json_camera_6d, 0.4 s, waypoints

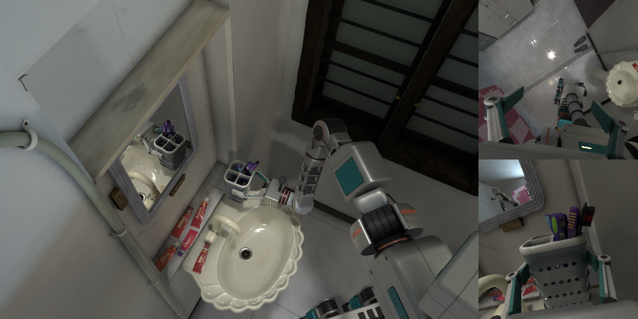R 5 85 1673, -92 -34 20, 39 -73 56, 108. L 216 687 763, 2 50 87, -29 -83 48, 144. Camera 2472, -2 -50 -87
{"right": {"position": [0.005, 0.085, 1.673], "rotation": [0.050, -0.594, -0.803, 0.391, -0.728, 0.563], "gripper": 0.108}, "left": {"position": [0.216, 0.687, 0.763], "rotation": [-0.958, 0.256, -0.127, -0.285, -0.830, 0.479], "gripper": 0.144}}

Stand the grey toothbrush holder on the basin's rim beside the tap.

{"right": {"position": [-0.013, 0.119, 1.698], "rotation": [0.050, -0.590, -0.806, 0.444, -0.710, 0.547], "gripper": 0.100}, "left": {"position": [0.216, 0.687, 0.762], "rotation": [-0.958, 0.257, -0.127, -0.286, -0.830, 0.479], "gripper": 0.144}}
